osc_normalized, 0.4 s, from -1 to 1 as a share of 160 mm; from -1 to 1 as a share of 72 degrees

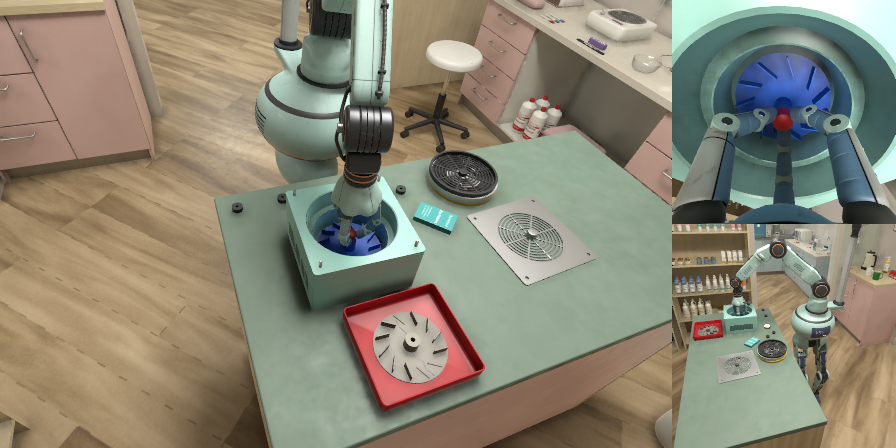R -153 -539 944, 0 0 -100, 25 -97 0, 17, tips 0 -18 146, 13 8 146, -15 9 146. Base. Camera -414 -1019 1560, 29 61 -74, 93 -35 7

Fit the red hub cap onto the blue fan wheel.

[0.000, 0.001, -0.028, 0.000, 0.000, 0.000, 0.95, 0.000, -0.072, 0.033, 0.088, 0.050, 0.050, -0.085, 0.050, 0.048, 0.000, 0.000, 0.000]
